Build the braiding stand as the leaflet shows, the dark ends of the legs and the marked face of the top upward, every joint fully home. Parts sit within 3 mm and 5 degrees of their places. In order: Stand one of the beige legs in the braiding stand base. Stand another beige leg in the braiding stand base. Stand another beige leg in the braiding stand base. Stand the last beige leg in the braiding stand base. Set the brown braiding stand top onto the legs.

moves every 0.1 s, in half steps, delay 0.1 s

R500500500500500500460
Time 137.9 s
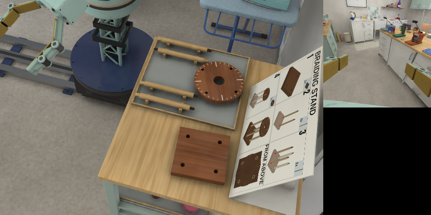C556 R408703425436541435431508572176e459553504

R510504500500502498460
R526510502501506494460
R547516503504512491500
R565524503505516487460
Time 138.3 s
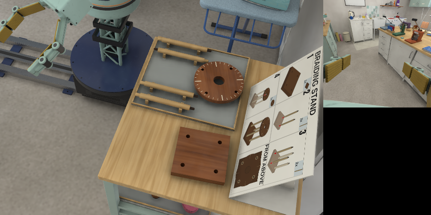C556 R411704426435543437434510574157e461553504

R577528503506518483460
R581528504508520483460
R581528504508520481460
R582530502508520481460
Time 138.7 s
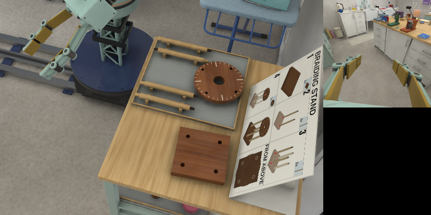C556 R430711426432553449448514584092e477554506

R583530503509520479460
R585530503507520479460
R585530503507520479468
R585532503507518479500
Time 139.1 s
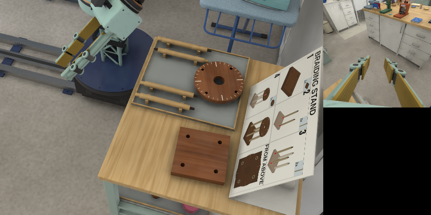C556 R445716427433563461462516591042e484556506

R585532503507520479500
R587532504507520477500
R590532502509520478500
R589532504509522478500
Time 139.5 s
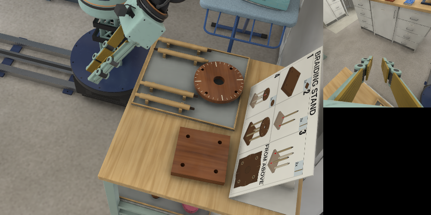C556 R464723428437573474478516596032e492559505

R592534503507522477500
R590534502507522477500
R593534505508522475500
R594534503508522475500
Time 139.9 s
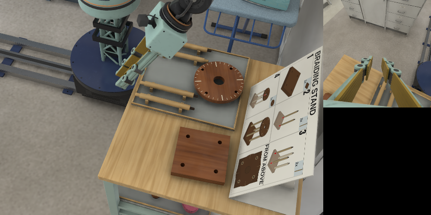C556 R484731429445583487496513599032e499564502

R594534503508524475500
R596536504508524475500
R596540504508524475500
R595544506508524475500
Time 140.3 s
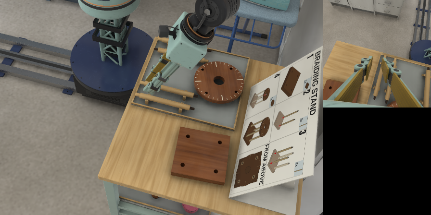C556 R505738430457590500515507599032e505571498

R573548503507520477500
R544548504504514482500
R516534502501508488500
R504516501
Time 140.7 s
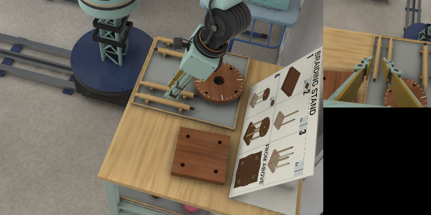C556 R520748431468594509528501596032e510578492

R498502501501500494500
hold
hold
R498502500
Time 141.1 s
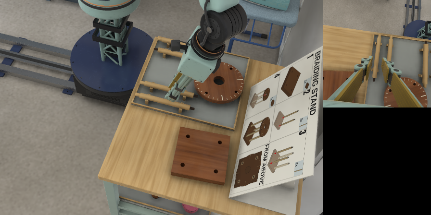C556 R519749431470595509529500596032e509579491

R496512499
R492526500
R489540504
R485546505
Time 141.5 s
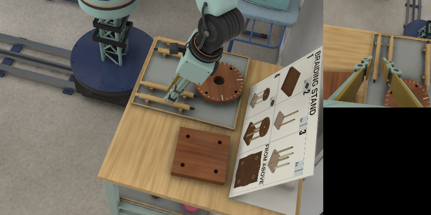C556 R518753431471595509529499596032e508580490

R485546505
R487540503
R491528502498498500500
R493520503
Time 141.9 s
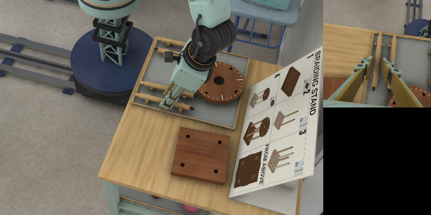C556 R515762432470595509529499596032e509585486

hold
hold
hold
R500500500500500500468
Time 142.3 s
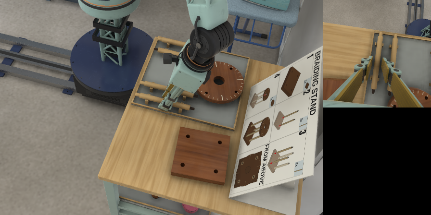C556 R515763432471595509528500596032e509586485

hold
hold
hold
hold
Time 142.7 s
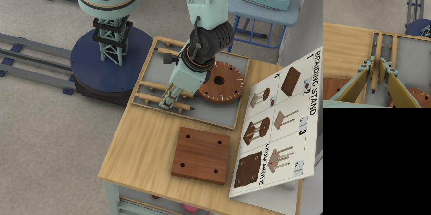C556 R515763432470595509528500596017e509586485

hold
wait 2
R500482500
R500462498
R504436493499500496500
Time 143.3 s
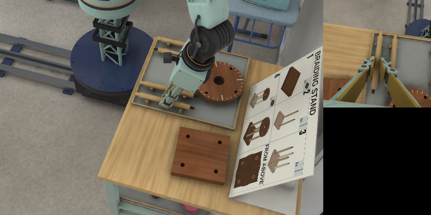C556 R515761432470595509528500596016e509585486

R508424483498500489500
R513438472497500477500
R520464457495500468500
R524484450492500463500
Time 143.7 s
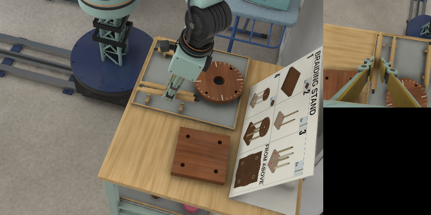C556 R517748428481598505527500596016e503575491

R524486450491500461500
R522486450489498460500
R522484450491498459500
R522484450491498459500
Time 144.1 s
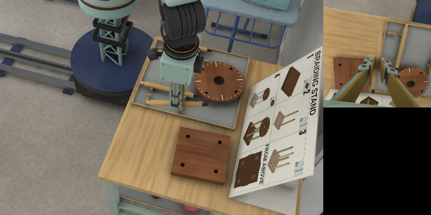C556 R522745417506600500526499597016e492571491

R522486448491500459500
R522486450489500458500
R522486450489500460500
R522486450489498460500
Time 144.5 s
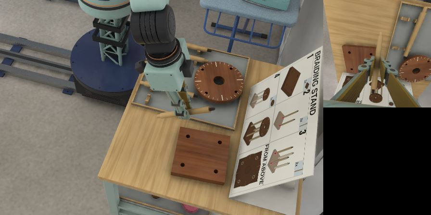C556 R527742407532595494525498597016e482571487

R522486448491498461500
R522486448491500459500
R522486448489500458500
R522484448487500458500
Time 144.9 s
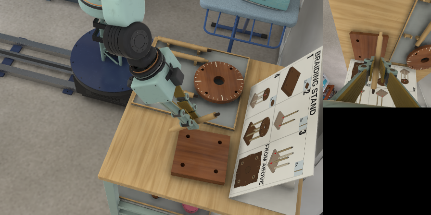C556 R532738397554583489523498597016e473576481

R522484448489500458500
R522486448489500457500
R522486450489498458500
R522484450489500458500
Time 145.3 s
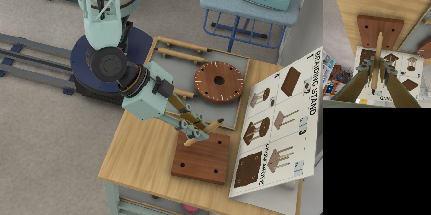C556 R536735386574565484522498598016e466585472

R522486450489500458500
R527494447489500457500
R528502449489500458500
R529516462491502469500
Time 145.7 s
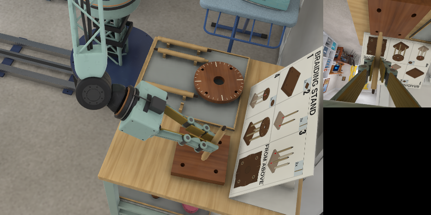C556 R542732374590539482519499598016e461604459

R525526479494502480500
R516520491
R507510497
R501502502500502500500
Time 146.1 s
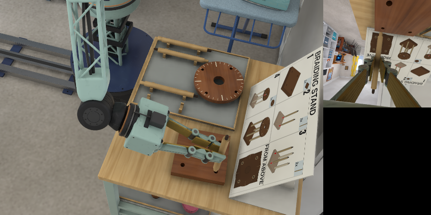C556 R546736371593530481520500598016e462613455

hold
hold
R503508503
R505518503
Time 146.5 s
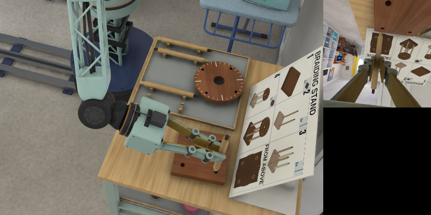C556 R546736371593531480521500598016e462613455

R505520503500500498500
R502514500
R500512500
R498516500
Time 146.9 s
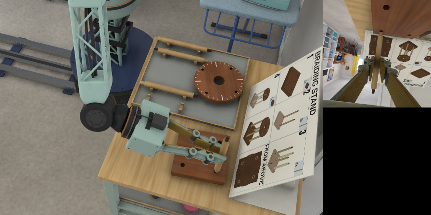C556 R547739372593530480521500598016e462616454

R500520500
R500520500
R500518500
R500512500
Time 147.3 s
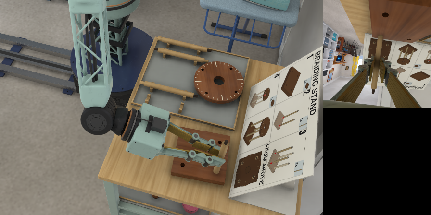C556 R547744372593530481520500598016e462620452

R500508500
hold
hold
R500506500500500500515
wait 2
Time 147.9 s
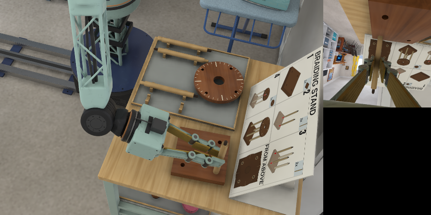C556 R547744372594530481520500598016e462620452

R502504500500500502500
hold
hold
hold
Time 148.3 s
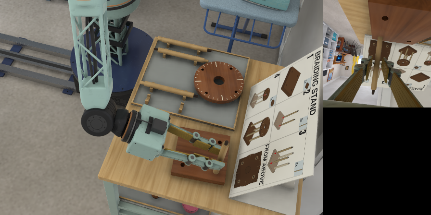C556 R547745372593530480520500598031e463620452

hold
hold
hold
hold
R483494504
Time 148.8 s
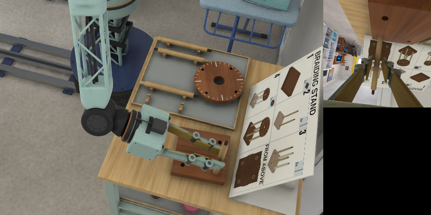C556 R547745372593530480520500598031e463620452

R463488510
R448482523503500505500
R446482537507500512500
R465484555513498524500
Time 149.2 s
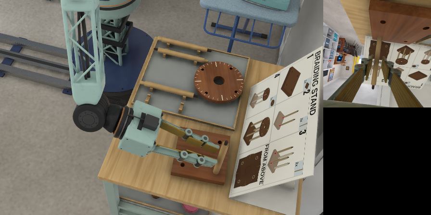C556 R539742375592532480521499598031e457613455

R490490572518498531500
R506494579520496537500
R506496581520496539500
R503496583520496539500
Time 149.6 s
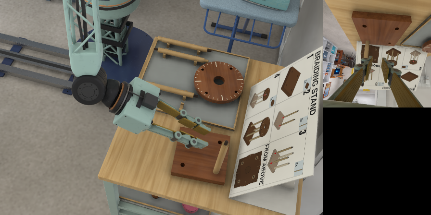C556 R536741388585549484522493597031e460598463

R505496585520496539500
R505498587519494541500
R504498589517494541500
R503498593517494541500
